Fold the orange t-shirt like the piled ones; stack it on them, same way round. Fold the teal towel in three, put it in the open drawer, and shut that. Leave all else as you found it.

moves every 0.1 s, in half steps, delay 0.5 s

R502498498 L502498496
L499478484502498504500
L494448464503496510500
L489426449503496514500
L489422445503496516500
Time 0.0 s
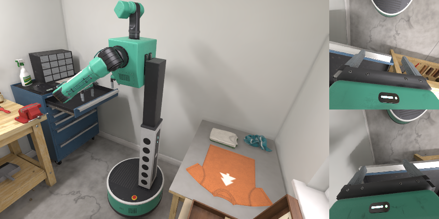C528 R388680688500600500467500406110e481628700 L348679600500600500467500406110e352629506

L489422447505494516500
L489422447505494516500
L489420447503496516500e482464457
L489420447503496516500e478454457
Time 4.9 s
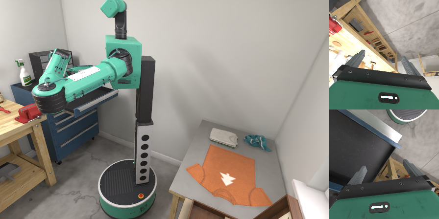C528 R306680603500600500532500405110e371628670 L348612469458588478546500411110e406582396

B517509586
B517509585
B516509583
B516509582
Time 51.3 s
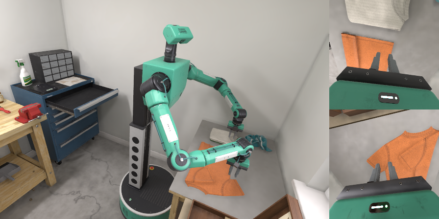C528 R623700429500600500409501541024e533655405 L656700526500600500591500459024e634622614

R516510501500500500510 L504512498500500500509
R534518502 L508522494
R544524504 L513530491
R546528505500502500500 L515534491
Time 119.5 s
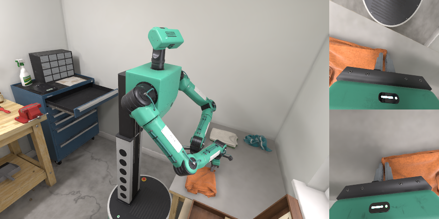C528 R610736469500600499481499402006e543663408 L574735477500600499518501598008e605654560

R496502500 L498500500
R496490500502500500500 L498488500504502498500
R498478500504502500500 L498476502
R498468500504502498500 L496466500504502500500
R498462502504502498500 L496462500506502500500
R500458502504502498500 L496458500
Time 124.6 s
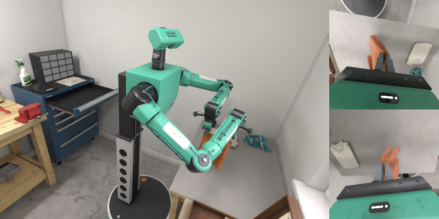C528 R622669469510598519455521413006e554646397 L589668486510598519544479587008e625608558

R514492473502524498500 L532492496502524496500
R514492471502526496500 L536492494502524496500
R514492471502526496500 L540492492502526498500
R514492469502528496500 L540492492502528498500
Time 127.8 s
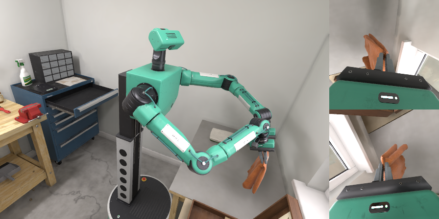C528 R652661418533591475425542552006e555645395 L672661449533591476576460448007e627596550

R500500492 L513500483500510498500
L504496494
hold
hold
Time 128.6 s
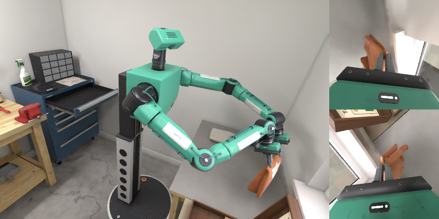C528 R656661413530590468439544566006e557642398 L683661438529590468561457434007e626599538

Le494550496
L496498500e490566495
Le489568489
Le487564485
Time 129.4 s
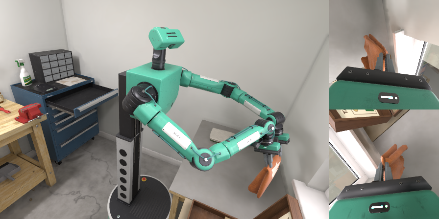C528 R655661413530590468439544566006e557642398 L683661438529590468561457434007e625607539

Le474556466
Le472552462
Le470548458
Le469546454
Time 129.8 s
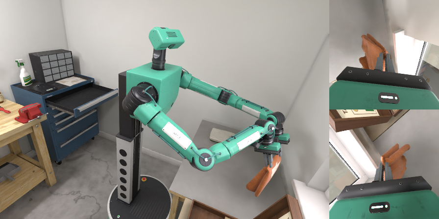C528 R655661413530590468439544566006e557642398 L683661438529590468561457434007e622621537

L496498500500500500500e467542450
Le465536448
Le463530446
L496498500e467522448
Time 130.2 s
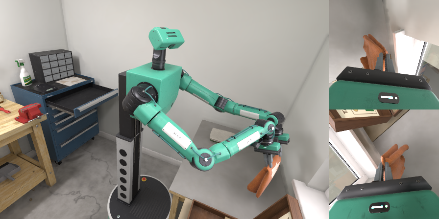C528 R655661413530590468439544566006e557642398 L683661438529590468561457434007e617634531

Le482510467
hold
hold
hold
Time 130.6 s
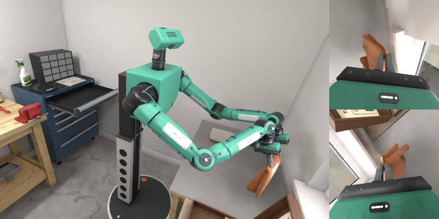C528 R655661413530590468439544566006e557642398 L683661438529590467561457434007e609644522

hold
B500501502
B502508510
B504519525
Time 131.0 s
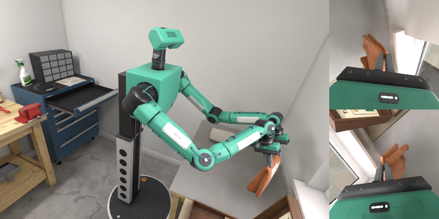C528 R655661412530590468439544566006e557642398 L683661438529590468561457434007e605647516

B506532540
B507542554
B509549563
B509553569
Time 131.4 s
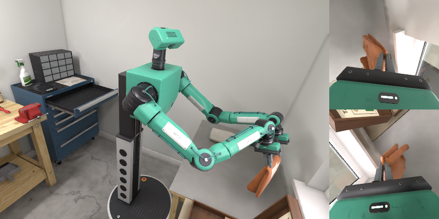C528 R656661413530590468439544566006e557642398 L683661438529590468561457434007e605647516

B509555570
B508553569
B508547562
B507540553
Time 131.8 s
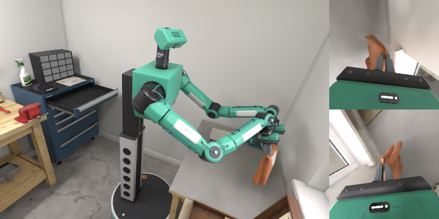C528 R671661442533590472432544559006e574642418 L695661470533590472568457441007e609647540

B505530539
B503518523
hold
hold
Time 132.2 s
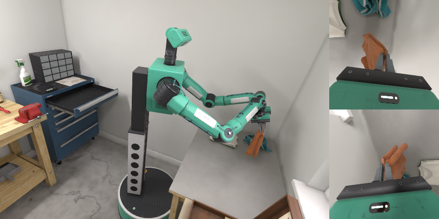C528 R690661501538590478422544544006e600642456 L708661534538590478579457456007e609647584

hold
hold
hold
hold
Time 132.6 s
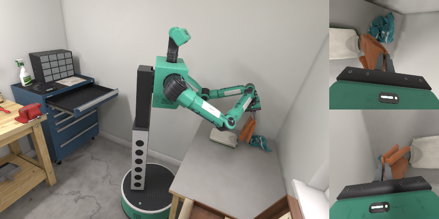C528 R695661538540590482417544534006e611642482 L709661573540590482583456466007e605647609

hold
hold
hold
hold
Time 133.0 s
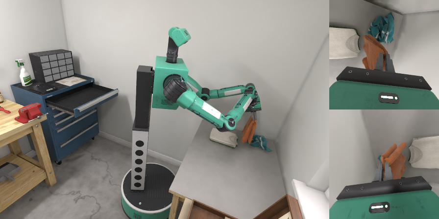C528 R695661536540590484417544535006e612642482 L709661571540590483583457466007e605647609

hold
hold
hold
hold
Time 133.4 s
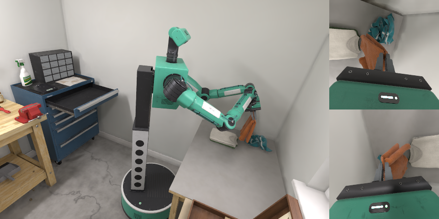C528 R695661538541590483417544534006e612642482 L709661572540590483583457466007e605647609

hold
hold
hold
hold
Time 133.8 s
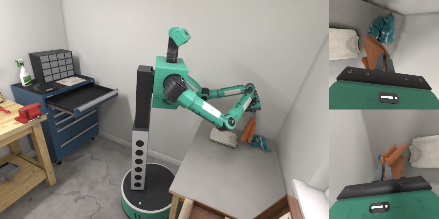C528 R695661537541590483417544534006e612642482 L709661572540590483583457466007e605647609

hold
hold
R496510500 L494510500
R494524498 L492524498
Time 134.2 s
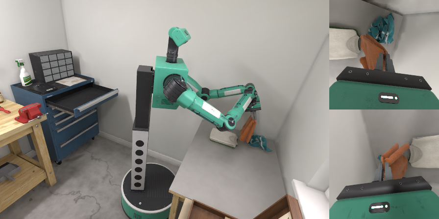C528 R695661537541590483417544534006e612642482 L709661572540590483583457466007e605647609

R492530498500498500500 L490530497500498500500
R492530500 L490528499
R490530499 L488528501
R488528501 L486528503
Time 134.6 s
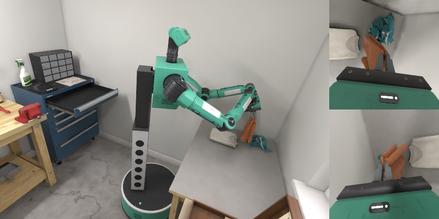C528 R695661537541590483417544534006e612642482 L709661572540590483583457466007e605647609

R486526503 L484524503500498498500
R482526505500498498500 L480524505
R476526507 L473524509500500496500
R469526508500500498500 L467526510
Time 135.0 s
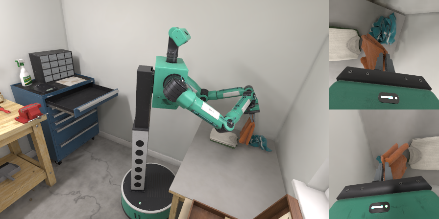C528 R694667537541590484417544534006e610645482 L708667572540590484584457466007e603651610

R463526512498500498500 L463526514498500498500
R457526516498500496500 L459526516498500498500
R455528517 L455528517498500496500
R453530517498500498500 L453530517
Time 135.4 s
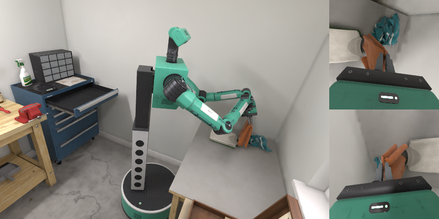C528 R692673538541590484417544534006e607649481 L705672572541590484584456467007e599655611

R453530517498500498500 L455532517498500498500
R453534517498500496500 L457534518498500498500
R457536516 L457536516498500498500e455532514
R457538516500500498500 L457536514498500496500
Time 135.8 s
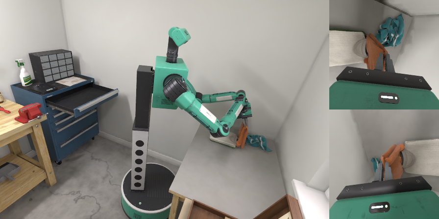C528 R684680541543589483418546533006e603654480 L698679575543589483582454467007e592663616

R457538514500500498500 L457538514
R457536516498500496500 L457538516500500498500
R457538514 L457538516498500498500
R459538514500500498500 L459538516498500498500
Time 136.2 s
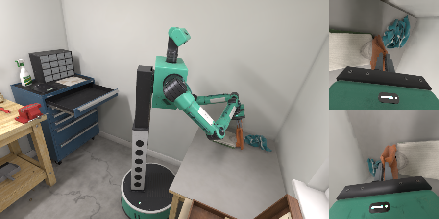C528 R675687545545587482419548533006e598660480 L688686579545588482581452467007e582671621

R461536514500500498500 L461536514
R461534514498500498500 L461534514500500496500
R461532514498500496500 L461532512
R461532514 L463530512498498498500
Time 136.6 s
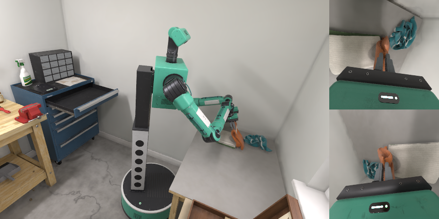C528 R666695548547586481420550532006e593666480 L680695583547586481580450467007e571677625

R465528512500498498500 L465528512498498498500e460514506
R467526510500498498500 L467526512498500496500
R469526510498500498500 L467526510
R469524510498500498500 L469524510
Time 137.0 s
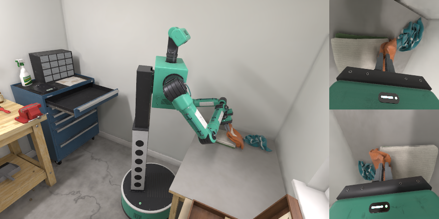C528 R658704551548585480421552532006e588670481 L672703586548585481579448468007e561681629

R471522510500500498500 L471522508500500498500
R473520509500500498500 L475520509
R476518507 L475520509498500498500
R476518507500500498500 L476516507
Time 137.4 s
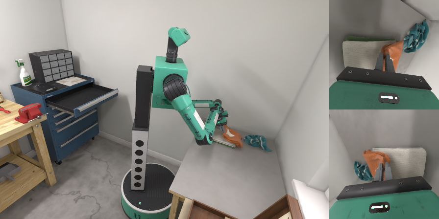C528 R651710554550584481422554531006e583674482 L664710589550584480578446469007e551685632

R476516507 L476516507500500498500
R478514507498500498500 L480514507
R486508503 L486510503
hold
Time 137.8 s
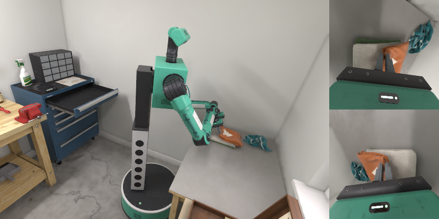C528 R646715557551584480422555531006e580676483 L659714591551584480578445469007e544686634

L498498498
hold
hold
R498498498
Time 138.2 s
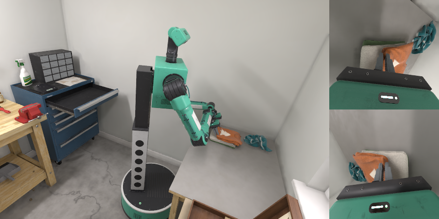C528 R640719559552583479423556531006e577678484 L654719593552583479577444469007e538686637

R498498500 L498498500
L496498500
hold
hold
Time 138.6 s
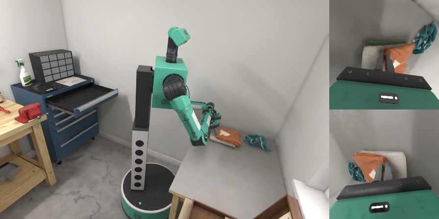C528 R640720559552583479423556531006e576678485 L654719593552583479577444469007e538686637

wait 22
R490502501 L492502504
R482506505500500498500 L484506507e484502499
R475510509 L475508509498500498500
R473510511e494504502 L473510509
R469512510502498500500 L471512510
R469512510 L473512511
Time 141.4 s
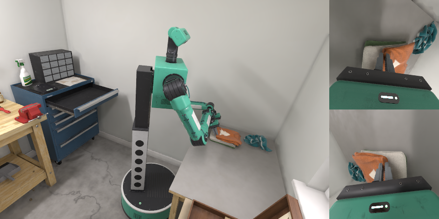C528 R640720559552583479423556531006e576678485 L653719593552583479577444469007e538686637

R474510507 L473510509
R478508505 L478506505
L486504501
hold
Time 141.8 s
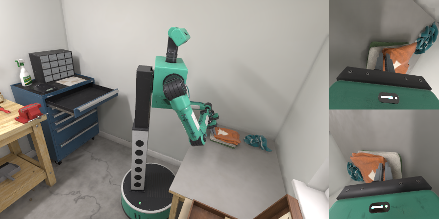C528 R636722561553582479424557531006e575679486 L649722595553582479576443469007e532687638

R498500500
hold
hold
hold
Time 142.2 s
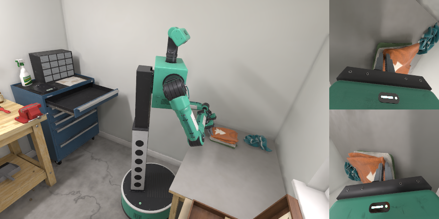C528 R630725563553582480424557531006e572681486 L644724597553582478576443469008e527686640

hold
hold
hold
R494494500 L494498502
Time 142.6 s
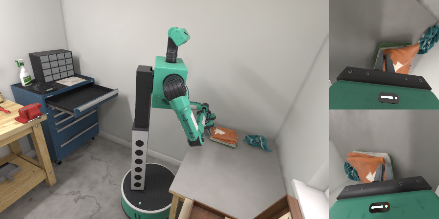C528 R630725563553582480424557531006e572681486 L644724597553582478576443470008e527686641

R490490501 L490496503502498502500
R488490503500502502500 L486494505502498504500
R488490503 L488494503
L492494502
hold
L498498498
hold
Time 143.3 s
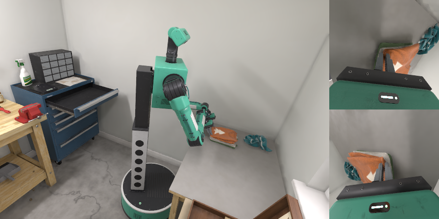C528 R629724564553582480423557531006e572681486 L643723598553582479577443470007e526686641

hold
hold
R498498498498500500518 L498498498502500500517
hold
hold
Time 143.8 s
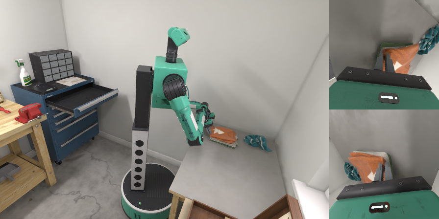C528 R628723564552583479423556531006e571681487 L642723599552583479577444470007e525686642

hold
hold
hold
hold
hold
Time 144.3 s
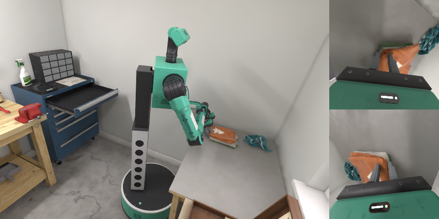C528 R628723564552583478423556531024e571681488 L642723599552583480577444469024e526686642

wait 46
R488488503502500498500 L488486503
R478474507 L477474509498502498500
R471462508 L473462511
R473456509502498502500 L475454509e489494513
R482450505502498504500 L482448505502500504500e501494510
R488446501502500506500 L488446503502500506500e515494511
R492452502 L494452502502500506500e522494509
R494460500502500504500 L494460500502500504500
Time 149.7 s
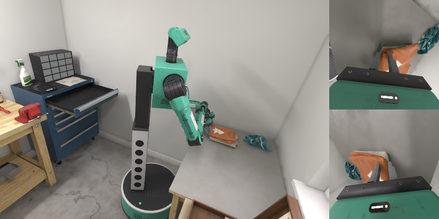C528 R626721565553582479424557531024e571681488 L639720600552583479577444469024e524685644

R496476498 L496474500502500502500
R498490498
hold
hold
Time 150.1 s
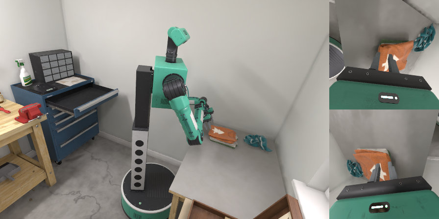C528 R622711567551584481422554531024e571681489 L636710601551584479578445469024e523684647

hold
hold
B502501497
B507501486
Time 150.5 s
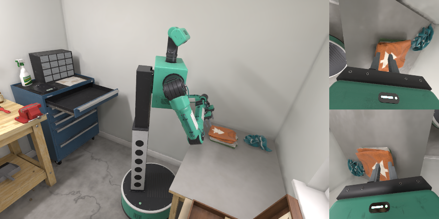C528 R621705567549585481421552532024e572680490 L635705602549585480579447468024e525683648

B513502470
B520502455
B526503443
B530503434
B531503429
